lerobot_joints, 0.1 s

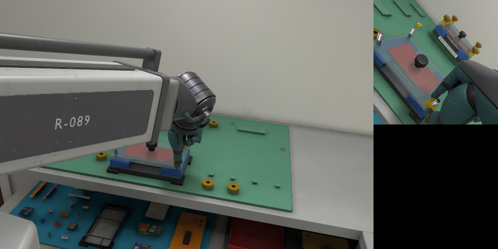R joints 38 74 23 29 -47 -53, 541 -283 70, 0 -1 -100, 100 0 0, 3, tips 15 30 122, 16 63 122, 7 33 73, -7 29 66, -17 31 58. Torso joints 710. Base. Camera -166 -246 536, 88 -7 -47, -5 -100 5
{"j1.pos": 37.8, "j2.pos": 73.9, "j3.pos": 22.6, "j4.pos": 29.4, "j5.pos": -47.0, "j6.pos": -52.9, "grip.pos": 3, "thumb_x.pos": 14.9, "thumb_y.pos": 30.2, "thumb_z.pos": 122.3, "index_x.pos": 15.7, "index_y.pos": 63.3, "index_z.pos": 122.4, "middle_x.pos": 6.8, "middle_y.pos": 32.5, "middle_z.pos": 72.9, "ring_x.pos": -7.5, "ring_y.pos": 29.3, "ring_z.pos": 66.0, "little_x.pos": -17.3, "little_y.pos": 31.2, "little_z.pos": 58.1, "t1.pos": 710.1, "forward.pos": 0.0, "left.pos": 0.0, "turn_left.pos": 0.0}

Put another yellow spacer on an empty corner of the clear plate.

{"j1.pos": 37.9, "j2.pos": 74.9, "j3.pos": 20.4, "j4.pos": 29.0, "j5.pos": -48.0, "j6.pos": -52.3, "grip.pos": 17, "thumb_x.pos": 14.9, "thumb_y.pos": 21.2, "thumb_z.pos": 122.3, "index_x.pos": 14.7, "index_y.pos": 73.3, "index_z.pos": 123.4, "middle_x.pos": 6.8, "middle_y.pos": 33.5, "middle_z.pos": 75.9, "ring_x.pos": -8.5, "ring_y.pos": 28.3, "ring_z.pos": 72.0, "little_x.pos": -17.3, "little_y.pos": 30.2, "little_z.pos": 64.1, "t1.pos": 710.2, "forward.pos": 0.0, "left.pos": 0.0, "turn_left.pos": 0.0}
